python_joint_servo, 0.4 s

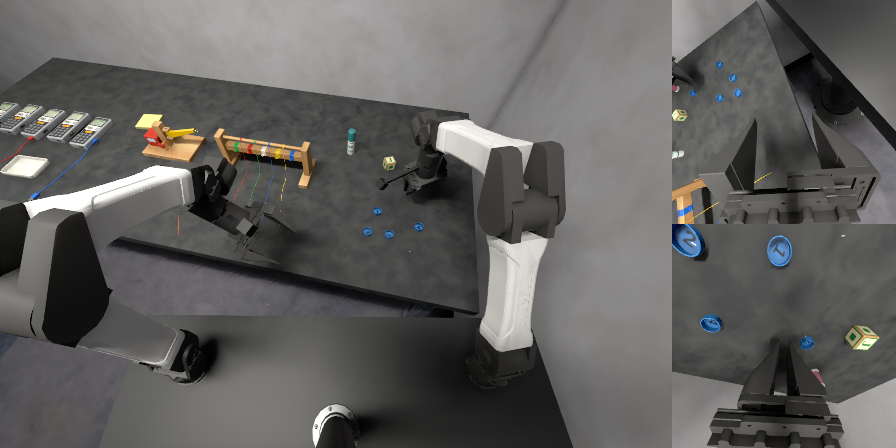R joints 10 41 76 53 100 80, 527 -205 58, 21 -14 -97, 93 34 15, 12. L joints 9 3 121 55 49 67, 291 119 160, -9 -65 -76, -85 44 -28, 75. Camera 22 1 691, 52 1 -85, 1 -100 0
right.servo_j([0.174, 0.710, 1.324, 0.923, 1.749, 1.390])
right.gripper.move(0.012)
left.servo_j([0.159, 0.051, 2.114, 0.956, 0.857, 1.167])
left.gripper.move(0.075)

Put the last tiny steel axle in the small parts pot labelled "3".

right.servo_j([0.101, 0.879, 1.092, 1.057, 1.648, 1.573])
right.gripper.move(0.011)
